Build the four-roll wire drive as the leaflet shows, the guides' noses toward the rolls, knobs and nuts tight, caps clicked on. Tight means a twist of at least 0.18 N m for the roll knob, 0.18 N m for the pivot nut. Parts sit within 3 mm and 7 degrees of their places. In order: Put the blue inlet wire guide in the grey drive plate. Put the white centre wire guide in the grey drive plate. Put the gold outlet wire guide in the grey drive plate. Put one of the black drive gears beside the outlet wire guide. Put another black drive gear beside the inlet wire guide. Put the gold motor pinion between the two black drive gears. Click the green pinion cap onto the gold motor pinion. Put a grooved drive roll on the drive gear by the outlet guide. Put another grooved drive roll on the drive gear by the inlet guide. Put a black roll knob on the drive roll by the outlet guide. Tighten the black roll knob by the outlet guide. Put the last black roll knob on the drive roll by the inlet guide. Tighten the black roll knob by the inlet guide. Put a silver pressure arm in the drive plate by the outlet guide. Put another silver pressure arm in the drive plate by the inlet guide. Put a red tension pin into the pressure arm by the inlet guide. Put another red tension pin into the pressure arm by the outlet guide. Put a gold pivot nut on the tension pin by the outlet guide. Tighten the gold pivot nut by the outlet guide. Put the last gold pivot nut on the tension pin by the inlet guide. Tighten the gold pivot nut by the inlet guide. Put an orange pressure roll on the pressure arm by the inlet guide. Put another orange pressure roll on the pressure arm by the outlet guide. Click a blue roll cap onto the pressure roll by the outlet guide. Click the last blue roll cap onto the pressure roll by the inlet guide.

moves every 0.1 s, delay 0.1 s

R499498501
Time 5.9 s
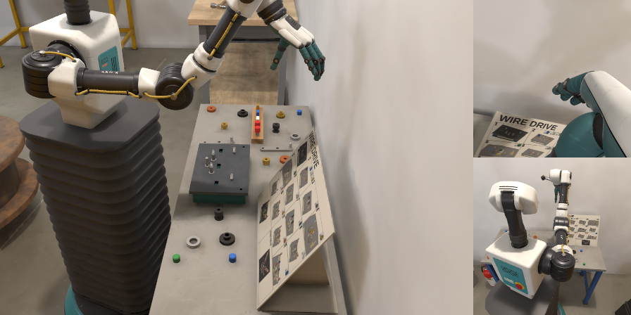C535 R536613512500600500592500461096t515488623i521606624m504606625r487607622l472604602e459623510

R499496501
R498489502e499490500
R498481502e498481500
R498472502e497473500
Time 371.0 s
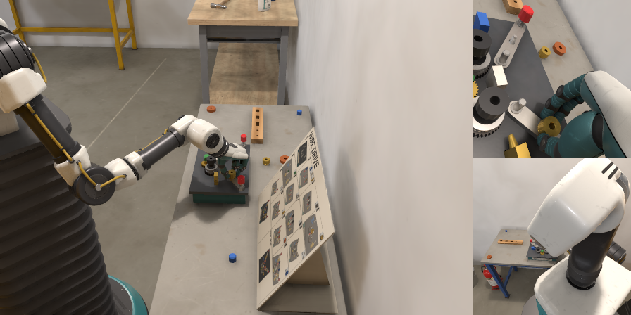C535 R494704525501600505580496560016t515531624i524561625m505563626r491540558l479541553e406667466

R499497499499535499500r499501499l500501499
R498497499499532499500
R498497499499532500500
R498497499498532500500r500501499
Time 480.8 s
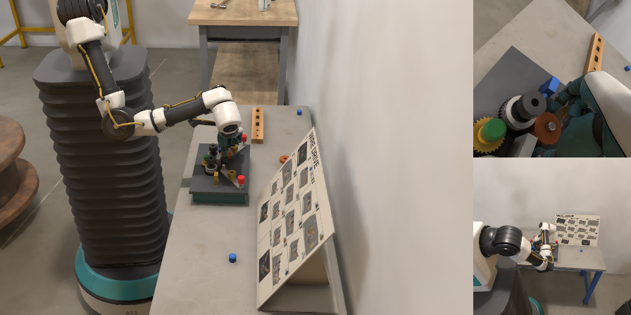C535 R489705553500600500505500600033t515514624i515580625m506544573r490540564l478540557e413664535

R502474502499502500500
R513468505500510500500l501500501
R527472509500519500500
R542487514500528500500l500499501
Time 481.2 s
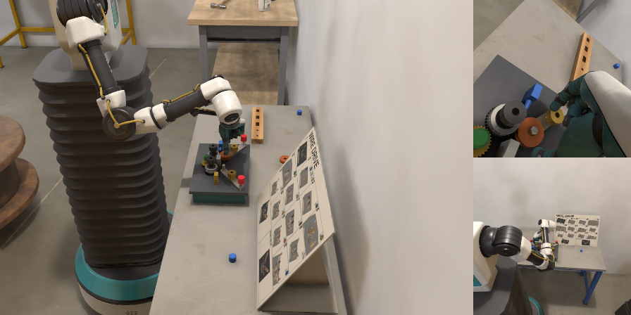C535 R492696554500600500514500599033t515514624i515580625m506544574r490540566l479540559e414663533

R551503518500534500500
R554512519500537500500
R554514519499538499500
R554514519499539499500
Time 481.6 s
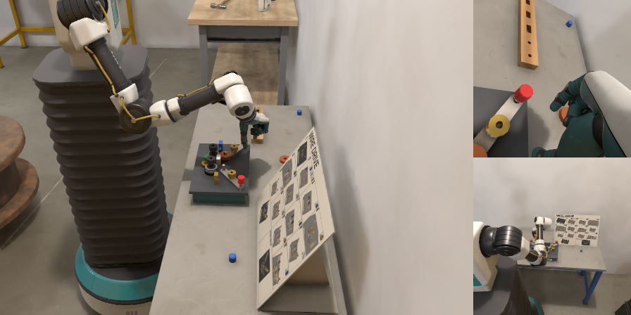C535 R513697560499600500557500582033t515514624i515580625m506544574r490540566l478539560e423664545

R553513518499538499500
R551513517499533499500
R546513516498527499500
R533515512498518499500
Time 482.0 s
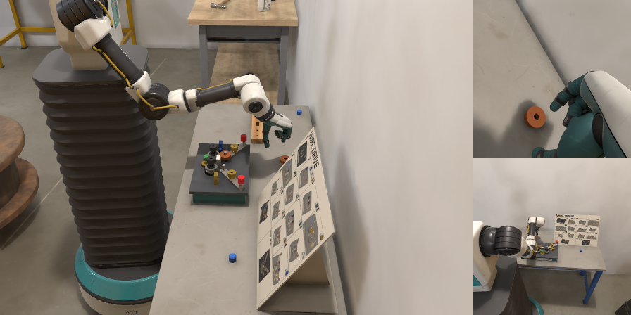C535 R534703567499600501589501546033t515514624i515580625m506544574r490540566l478539560e434661562

R519516508499511498500
R507512503
hold
R499499501
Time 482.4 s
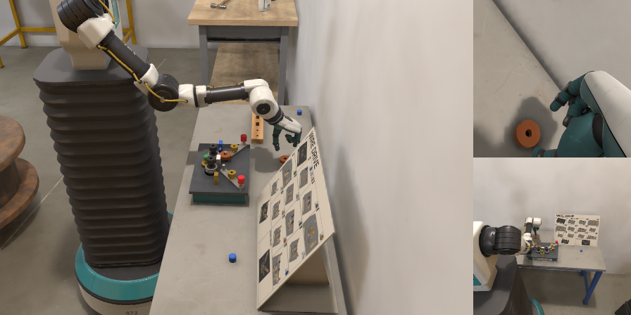C535 R541708569500600500594500534033t515514624i515580625m506544574r490540566l478539560e440656568

hold
hold
R499507501
R499515502
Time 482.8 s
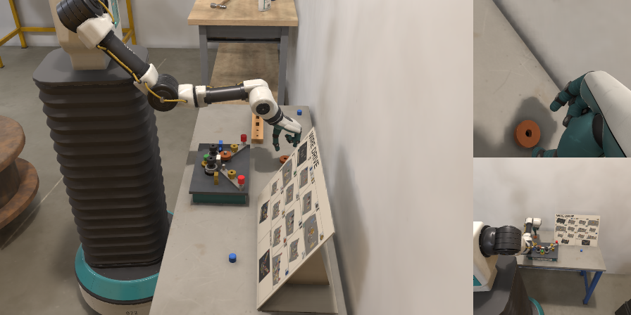C535 R541709569500600500594500534033t515514624i515580625m506544574r490540566l478539560e440656569

R499522502
R499525501
R499523501
R498517500
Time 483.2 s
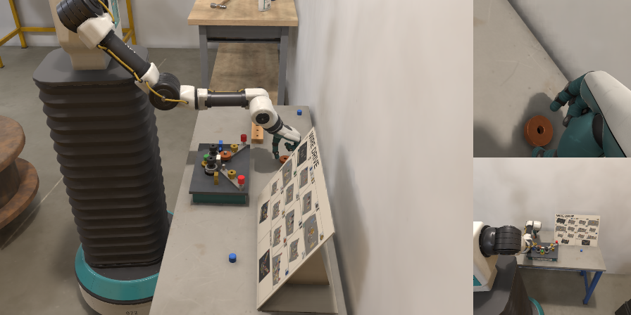C535 R541718570500600500594500534033t515514624i515580625m506544574r490540566l478539560e441655569

R499508501
hold
hold
Rt500505500i500495500
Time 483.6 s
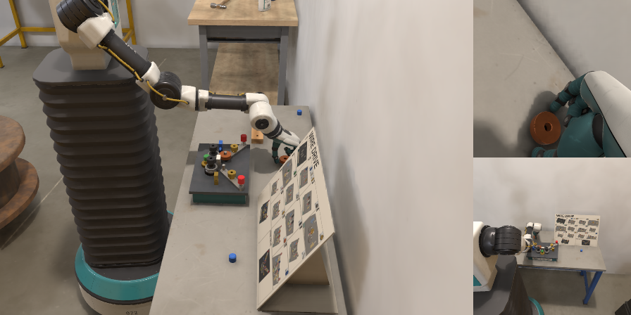C535 R541722570500600500594500534032t515514624i515579625m506544574r490540566l478539560e442654569

R499500501
Ri500495500
Rt500504500i500495500
Rt500504500i500495500
Rt500504500i500495500
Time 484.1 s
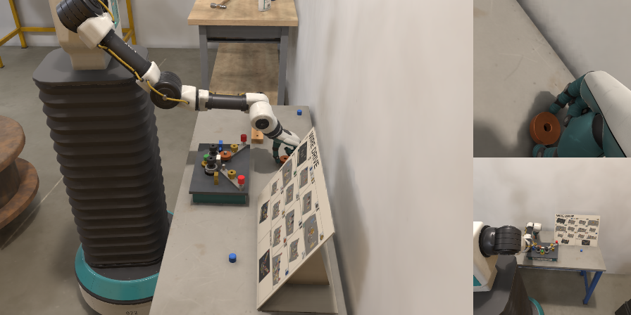C535 R542722570501600500594500534027t515518624i515575625m506544574r490540566l478539560e443654569

Rt500505500i500495500
Ri500494500
Rt501500500i500497500
Rt501505499i501494499
Rt501510498i501490498m500500497r500500497l501501498
Rt501514497i502486497
R497498500m500500497r500500497l501501497
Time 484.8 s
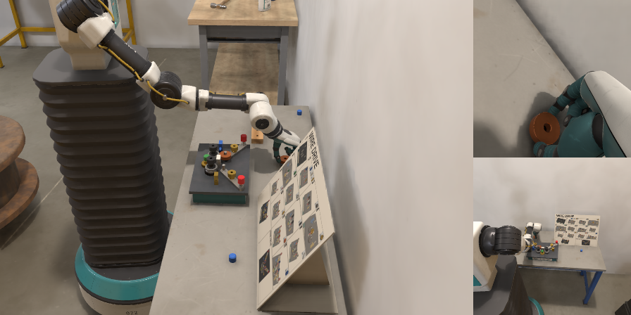C535 R542722570501600500594499534021t515521624i515571626m506544573r490540565l478539559e443654569

R494488498500500501500t501514497i502485496m500500497r500500497
R490475495500499501500m500500497l500500498
R478466486500491501500m500500497r500500497l500500498
R463466477500480501500
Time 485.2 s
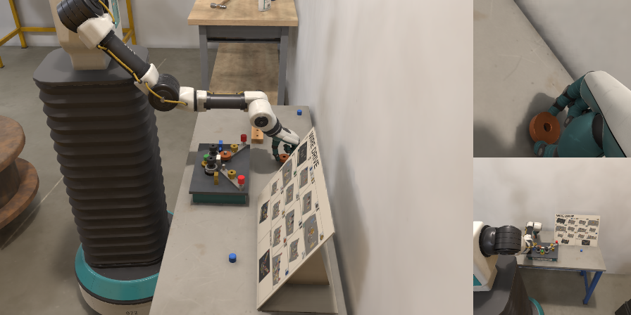C535 R540718569500600500594500534020t515521624i515570625m506544569r490540561l479540556e440657568

R453470470500471500500i502486497m500500497r500501497l500501498
R450474468500465500500
R449477467500462501500m500500497r500501497l500501498
R449478467501461501500
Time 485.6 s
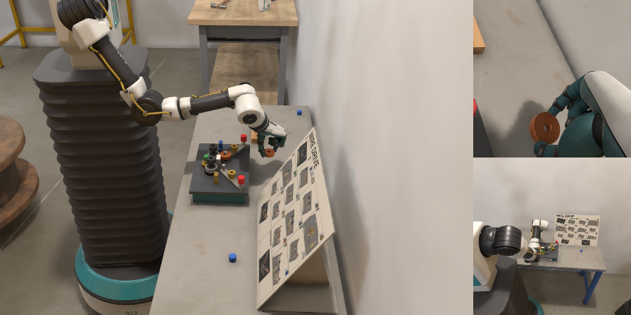C535 R523706558500600499577500564020t515521624i515570626m507544565r490541558l478541553e428663553

R449478468501461501500
R449478468501463501500m500501499r500501499l500501499
R452480469501467501500
R456484471501472501500
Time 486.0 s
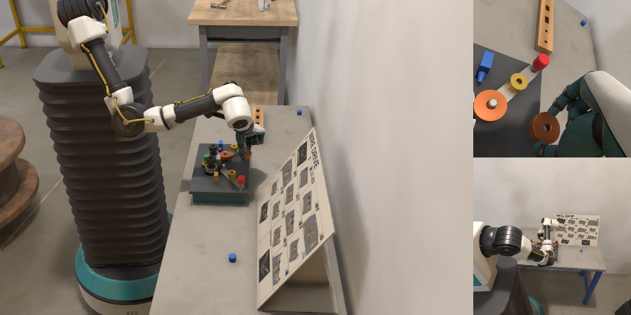C535 R503698545500600499535501594021t515521624i515570626m507544563r490542556l478542552e420660531

R465492478501481501500
R474499484500489501500
R486502493
hold
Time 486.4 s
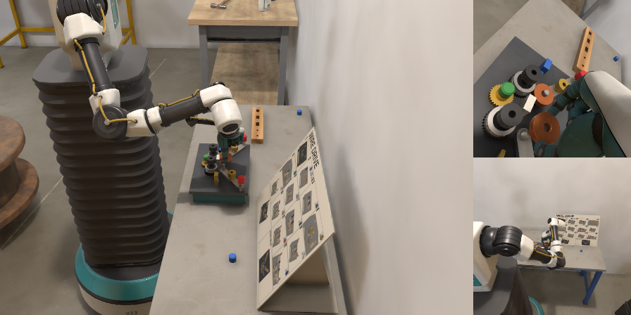C535 R489695535500600499507501600021t515521624i515570626m506545563r490542556l478542551e412655517

hold
R500498500500500501500
R500498500
hold
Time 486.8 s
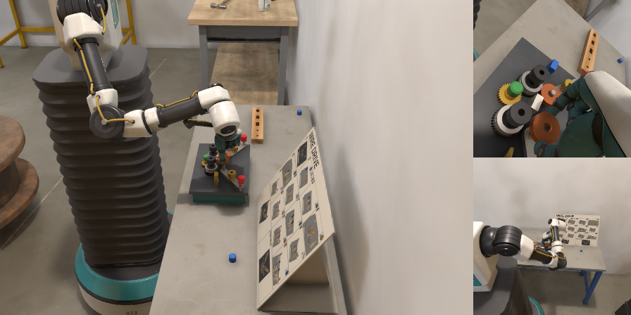C535 R488696535500600499506501600021t515521624i515570626m506545563r490542556l478542551e412654517

hold
R500500501
R500502502
R501504502
